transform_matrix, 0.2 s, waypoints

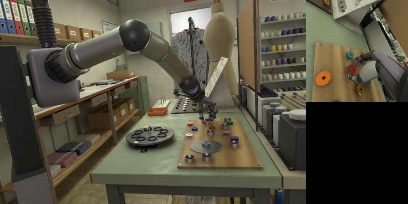R 563 -314 24, 0 0 -100, 100 -6 0, 32, tips 12 17 104, 20 62 106, 5 62 105, -9 34 52. Base. Camera -76 -975 304, 49 85 -20, 85 -52 -11
matrix: 0.057 0.998 -0.003 0.563 0.998 -0.057 -0.002 -0.314 -0.002 -0.003 -1.000 0.024; gripper: 0.032; thumb: 0.012 0.017 0.104; index: 0.020 0.062 0.106; middle: 0.005 0.062 0.105; ring: -0.009 0.034 0.052
base: 0.000 0.000 0.000

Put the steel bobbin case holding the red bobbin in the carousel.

matrix: 0.057 0.998 -0.003 0.563 0.998 -0.057 -0.002 -0.315 -0.002 -0.003 -1.000 0.023; gripper: 0.033; thumb: 0.013 0.016 0.104; index: 0.020 0.063 0.105; middle: 0.005 0.063 0.105; ring: -0.009 0.034 0.055
